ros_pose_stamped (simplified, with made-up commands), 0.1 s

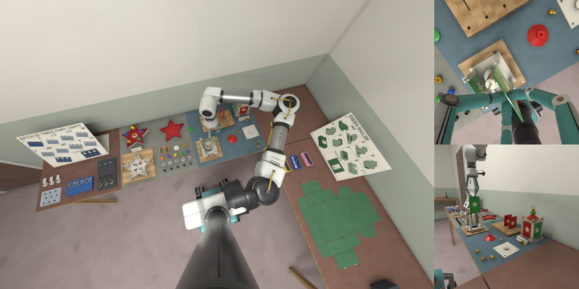R 436 -108 281, -2 -5 -100, -87 -49 4, 0, tips 0 -4 198, 7 4 199, -4 2 199. Base. Camera 38 -23 1141, 35 -10 -93, -28 -96 0
pose: {position: {x: 0.4363, y: -0.1077, z: 0.2814}, orientation: {x: 0.863, y: -0.505, z: 0.005, w: 0.025}}
gripper: {position: 0.0000}
thumb: {thumb_x: 0.0000, thumb_y: -0.0042, thumb_z: 0.1978}
index: {index_x: 0.0068, index_y: 0.0040, index_z: 0.1987}
middle: {middle_x: -0.0039, middle_y: 0.0024, middle_z: 0.1988}
base: {forward: 0.0000, left: 0.0000, turn_left: 0.000}

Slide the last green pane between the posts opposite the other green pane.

pose: {position: {x: 0.4368, y: -0.1070, z: 0.2753}, orientation: {x: 0.862, y: -0.505, z: 0.004, w: 0.034}}
gripper: {position: 0.0215}
thumb: {thumb_x: 0.0000, thumb_y: 0.0123, thumb_z: 0.1907}
index: {index_x: -0.0157, index_y: -0.0085, index_z: 0.1873}
middle: {middle_x: 0.0186, middle_y: -0.0106, middle_z: 0.1871}
